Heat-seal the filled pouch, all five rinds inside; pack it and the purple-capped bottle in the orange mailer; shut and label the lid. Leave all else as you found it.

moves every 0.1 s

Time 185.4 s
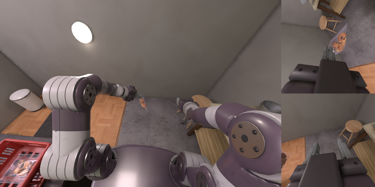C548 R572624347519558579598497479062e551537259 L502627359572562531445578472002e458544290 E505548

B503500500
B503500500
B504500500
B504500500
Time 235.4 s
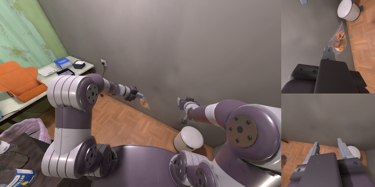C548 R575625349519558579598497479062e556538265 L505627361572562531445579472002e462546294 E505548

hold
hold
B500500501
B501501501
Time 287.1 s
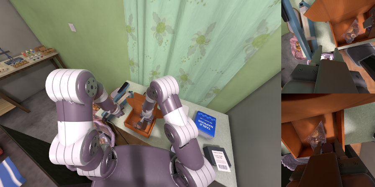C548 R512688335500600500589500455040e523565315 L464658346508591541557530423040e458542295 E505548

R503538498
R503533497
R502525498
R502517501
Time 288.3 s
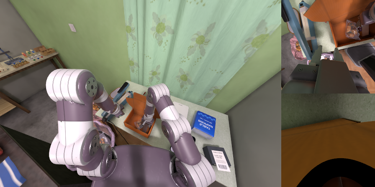C548 R516709341499600501589501455040e522584327 L464658347508591541557530423040e458542296 E505548

hold
R499511500499500498497
hold
hold
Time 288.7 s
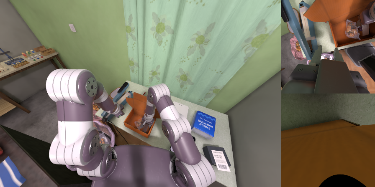C548 R516709341499600501589502455039e523584327 L463658347508591541557530423040e458542296 E505548

R498510500
hold
hold
hold
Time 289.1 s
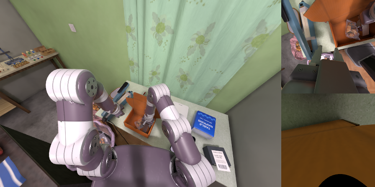C548 R516709341499600501589501455039e522584327 L463658347508591541557530423040e458542296 E505548

hold
hold
R498505500499499499510
R497500500
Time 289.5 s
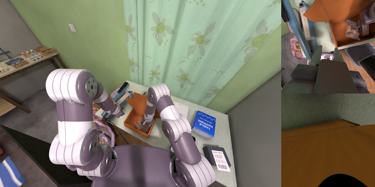C548 R516709341499600501590501456042e523584327 L463658346508591541557530423040e458542295 E505548

R498499500
R500498499500500499500
R501498498
R501496498
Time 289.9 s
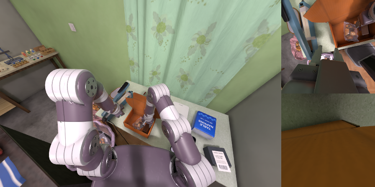C548 R516709340500600500590500456049e523584326 L464658346508591541557530423040e458542294 E505548

R500484498
R499472497
R499465495
R500464494
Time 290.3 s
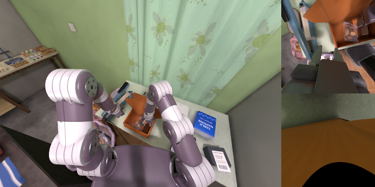C548 R516699339500600500590500456049e523575322 L464658346508591541557530423040e458542294 E505548

R501462492
R502459489500500500497
R503455485
R504452481499500500497
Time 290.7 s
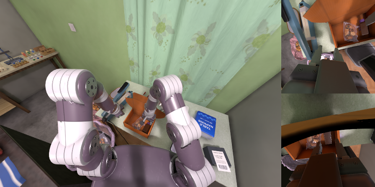C548 R516682335499600501590501456046e527560312 L464658346508591541557530423040e458542294 E505548

R505451478
R504454479499500499497
R503470486
hold
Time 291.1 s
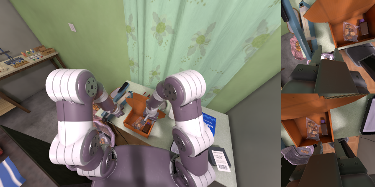C548 R518665328500600501590500456040e532546298 L464658346508591541557530423040e458542295 E505548

hold
hold
B499501499
B495506493
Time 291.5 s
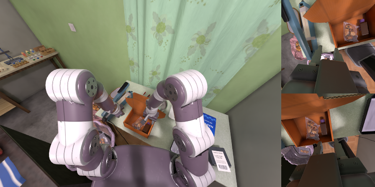C548 R518665328500600500590500456040e532546298 L464658346508591541557530423040e458542294 E505548

R500499498 B486515481
B476526467
B467536455
B462543448
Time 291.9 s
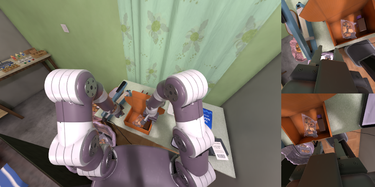C548 R517665327500600500590500456040e530546297 L463658345508591541557530423040e457542293 E505548

B459546445
B460545445
B463541449
B469535457
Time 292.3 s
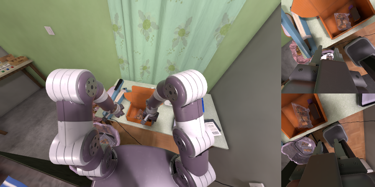C548 R518665328500600500590500456040e532546299 L464658347508591541557530423040e459542295 E505548

L502500501 B477525468
B488514482
hold
hold
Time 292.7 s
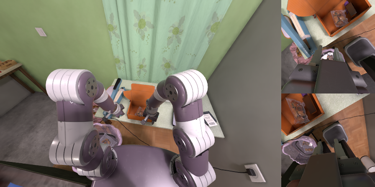C548 R519664328501600501590500456040e533546300 L465658347508591542557530423040e460542296 E505548

L502500502500500500500
L500500499
hold
hold
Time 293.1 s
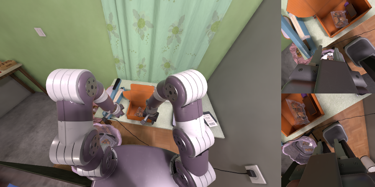C548 R518665328500600500590500456040e532546298 L464658346508591541557530423040e458542295 E505548

hold
hold
E499501
E492512
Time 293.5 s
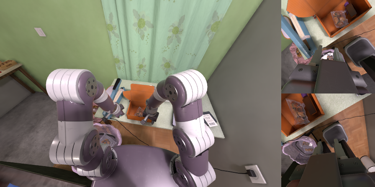C548 R518665328500600500590500456040e532546298 L464658346508591541557530423040e458542295 E505548

E482526
E477532
hold
hold
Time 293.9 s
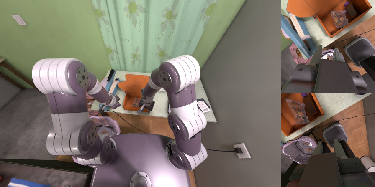C554 R511663330500600500593500463040e527544302 L455656345505591542562530428040e454540293 E501554

hold
hold
hold
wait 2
R506498511502490499500 L497497509499500504500
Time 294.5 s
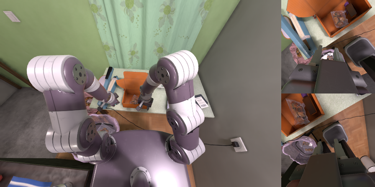C555 R509663330500600500593500464040e526544302 L454656344505591542563530428040e453540293 E500555

R510496522503480499500 L495494519497501506500
R511496523503479499500 L496493520497501505500
R509497517503484499500 L497495515498501503500
R506498514503487499500e502500501 L497494512498502502500e499494516
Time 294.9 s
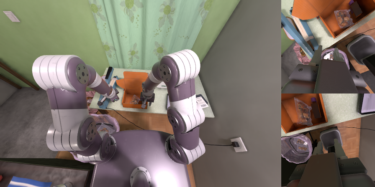C555 R513662339501600504599500489040e528545304 L452654351499592539560531427040e453541294 E500555

R506497513503488499500e504502503 L497495511498502501500e498493519
R508497517503485499500e505502504 L495498515498503502500e498500515
R510496522503480499500e507502507 L495497520498504502500e497505511
R512496525504477499500e508504508 L496496523497507502500e497507512
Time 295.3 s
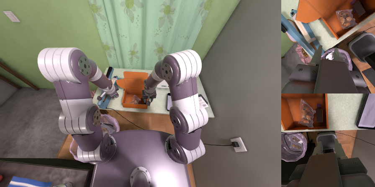C555 R516661346501600508599499512040e531546306 L450653358498594535556530423040e453540301 E500555

R512495528505475498500e508503509 L497497526497510502500e497509515
R513496528505474498500 L498500527498512502500e496511517
R512495528505474498500 L498501528498514501500e495512518
R512495528504474498500 L497501528498516500500e493514519
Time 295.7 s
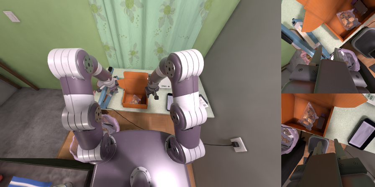C555 R521659358498599514588495547040e534547310 L449653370502595531542527413040e451545308 E500555

R512495528504474498500 L497501528498516499500e492515519
R513496528505474498500 L498501528499516498500e491517520
R513495528505474499500 L498501529499517497500e491518521
R512495527505474499500 L498501528499517497500
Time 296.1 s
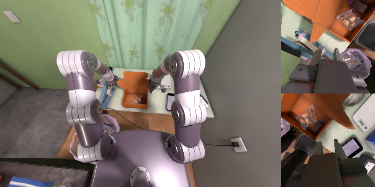C555 R526658370494598518565490576040e539550314 L448654382511596526521524405040e448551316 E500555

R512495527505474498500 L498501528499516499500
R512496527505474498500 L497501527499515500500
R512495528505474498500 L497501527498515500500
R512495527504474498500 L498501520499512499500
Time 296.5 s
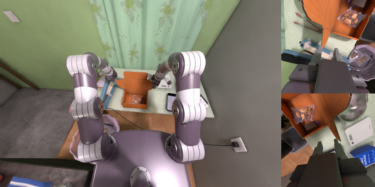C555 R530656382488597521532484593040e543554319 L446655394517596520499520402040e445561325 E500555

R512495527504475498500 L499500509
R509497519504481499500 L500499501501501500500
R504498508
R501498500501498500500
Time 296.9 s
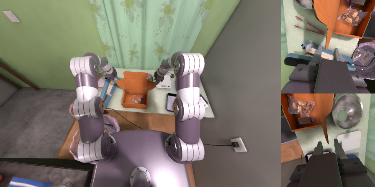C555 R533655390484596521507480598040e546558323 L446655396519596519493520402040e444564326 E500555

hold
R500499499500500500496 L500499500500500500496
R500506500498500500500 L501505502498500500500
R499516502496500500496 L502515504496500501496
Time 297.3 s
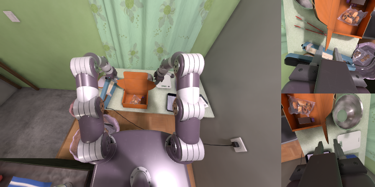C555 R534656391484597520506481598036e546558324 L446656397519597518494519402036e444565327 E500555

R498523504494500500500 L503523505494500501500
R497525504493500501500 L504525506493500500500
R498518502495500501500 L503518504495500500500
L502507501
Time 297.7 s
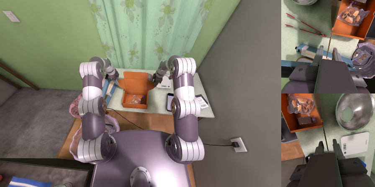C555 R532665392483598511506490599032e545567329 L447665399518598509493510401032e445575333 E500555

R500500498
R500498498501500500496 L500498498500500500496
L500499499
R500499500500500500496 L500500500500500500496
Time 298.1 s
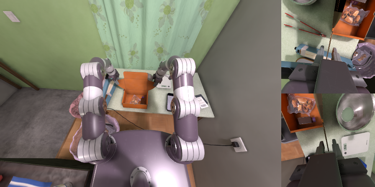C555 R532665392483598512506489599028e545567330 L447665399518598509493510401028e445576334 E500555

hold
R500499499500500500496 L500499498500500500496
hold
R500499498500500500496 L500498499500500500496
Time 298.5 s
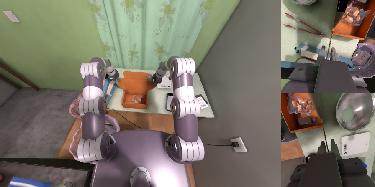C555 R532665392483598511506489599020e545567330 L447666399518598509493510401020e445576333 E500555

L501499499
R501499499500500500496 L501499499500500500496
hold
R500499499500500500497 L500499499501500500497
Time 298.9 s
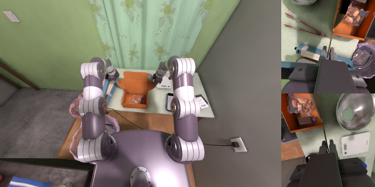C555 R532665392483598511506490599012e545567330 L448665399518598509493510401012e445576333 E500555

hold
R500499499500500500497 L500499499500500500497
L500499499
hold
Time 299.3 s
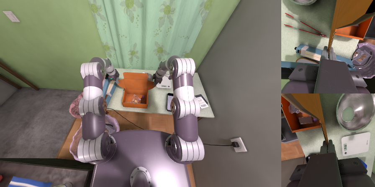C555 R532665392483598511506490599006e545567330 L448665399518598509493510401007e445576333 E500555

hold
hold
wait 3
R500498494501508501500 L500499494500492500500
R499499489501516502500 L500499490500484499500
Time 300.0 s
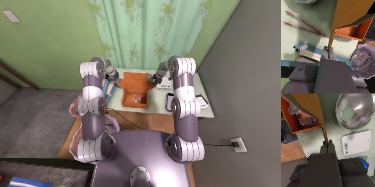C555 R532665391483598513514489599006e545567329 L447666398518598510501510400007e445575333 E500555

R498498487500519502500 L501499487500481498500
R497499487500519502500 L502499487500481498500
R496499488500519502500 L502499487500481498500
R495500488500520501500 L503499488500480498500
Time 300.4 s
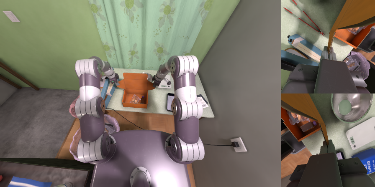C555 R531665386485597517541490591006e544562326 L448666393517597515528510405007e445568329 E500555

R494500489501520501500 L504499488500480498500
R494500489501520501500 L505500488500481498500
R493499489501519501500 L506500488500481499500
R492500489501519501500 L507500488499481499500
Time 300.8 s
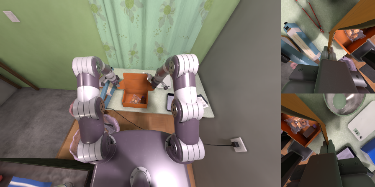C555 R529666382490597522565489575006e541559323 L449666389514597520555509417007e447564326 E500555

R492500490501519502500 L507500489499481500500
R491500491500519503500 L508501490500481501500
R491500492500519503500 L509501490500480501500
R490500492500519504500 L509501490500480500500
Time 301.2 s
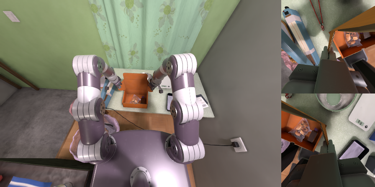C555 R526666379493597525584492554006e538557321 L452666385508597524576509436007e450560324 E500555

R490500492500519504500 L509501491500481500500
R489500493500518504500 L509501491501482499500
R489500494500518505500 L510501492501482498500
R489500495500518505500 L510501493500481498500
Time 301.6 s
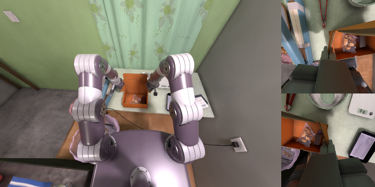C555 R522667376494596526595498530006e535556320 L456667382504596527591508459007e454558322 E500555

R490500496500518506500 L511501494500481497500
R490500496500518506500 L511501494501482496500
R489500496499518506500 L511501495502482496500
R489500497499518506500 L510501496502482495500
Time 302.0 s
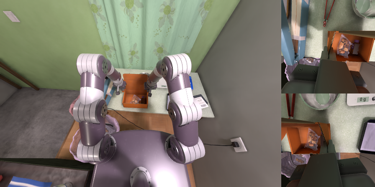C555 R517667375494596528600505504007e533556319 L460667380502596529599503485007e457557321 E500555

R489500498499519506500 L511502497501482494500
R490501498499518507500 L510502497502483494500
R493503495502511508500 L506504495505489495500
R497506492505503508500 L502507493508496497500
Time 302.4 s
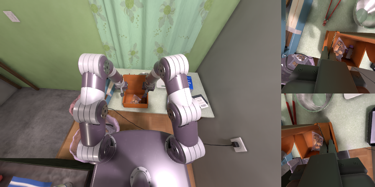C555 R514668374493595531598512487008e530557319 L463668379503594535600496504007e459556320 E500555

R499506491508500506500 L499508492509499499500
R498506491509500505500 L500508491509499499500
R494506491510501503506 L501508492510498499500
R488507490511503501500 L500509492510498499500
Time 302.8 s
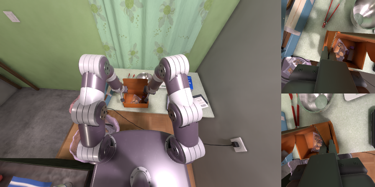C555 R515671372489591541598517488010e530557319 L463671376503588547600495503007e459557320 E500555

R492507491513502496500 L498509493510498500500
R498507493514506492500 L498509493510498500500
R501507493514507491506 L499509493509498500500
R502507493513506492506 L499510493509499499500
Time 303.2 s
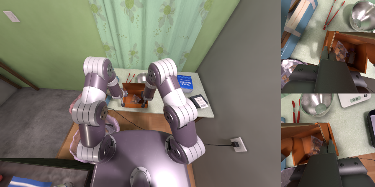C555 R513675369502580559598509484007e521561318 L463675374502579561600495504007e461561322 E500555

R501507493512503495500 L499510494509500499500
R500508493511501497506 L500510494509500499500
R499509494510500499500 L500510495509500499500
R500509495510500499500 L500510495509500499500
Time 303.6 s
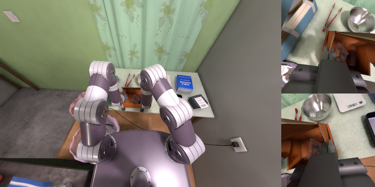C555 R513679367506570571598508484006e514569319 L463678372503570572600493503007e461568326 E500555

R500509495510500499500 L500510495510500499500
R500508495510500499500 L500510495509500500500
R500505497 L500507496505500500500
R500501498502500500500
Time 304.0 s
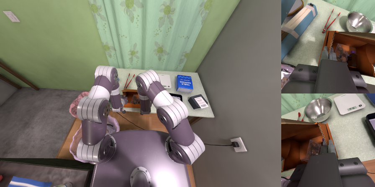C555 R514682366507562578598508485006e509577321 L463681370503561579600492503007e462577329 E500555

R500499499
hold
L501501499499500500517
hold
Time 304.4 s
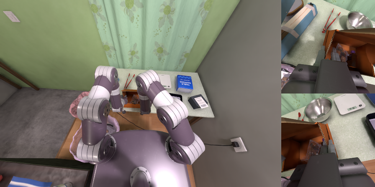C555 R514682366507562578598508485006e509577321 L463682370503562579600492503024e462577330 E500555

hold
hold
L500497497
L498486484499502502500
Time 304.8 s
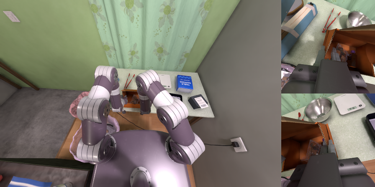C555 R514682366507562578598508485006e509577321 L462681369503562578600492503024e462577329 E500555

L495475471498504505500
L489471470494510511500
L483473477489515517500
L480473482487519521500
